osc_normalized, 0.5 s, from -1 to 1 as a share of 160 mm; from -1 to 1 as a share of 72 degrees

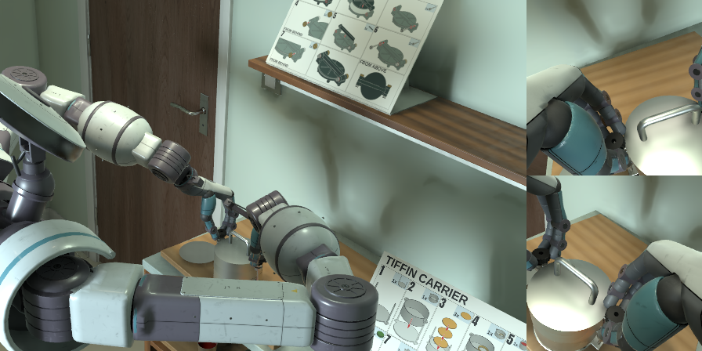R 686 -11 994, -10 23 -97, 93 37 -1, 18, tips 22 43 152, 34 80 154, 9 82 154. L 682 145 993, 2 -25 -97, -99 -13 1, 17, tips 22 -39 152, 34 -77 155, 9 -77 153. Base. Camera -379 -1217 2075, 58 66 -47, 77 -63 7

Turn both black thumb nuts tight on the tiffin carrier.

[-0.006, 0.005, 0.008, 0.004, -0.006, -0.584, 0.97, 0.002, 0.041, -0.017, -0.005, -0.035, -0.008, 0.001, -0.023, -0.009, 0.003, 0.008, -0.006, 0.001, 0.002, -0.459, 0.96, -0.005, 0.016, 0.006, 0.007, -0.008, 0.000, 0.002, 0.002, 0.001, 0.000, 0.000, 0.000]
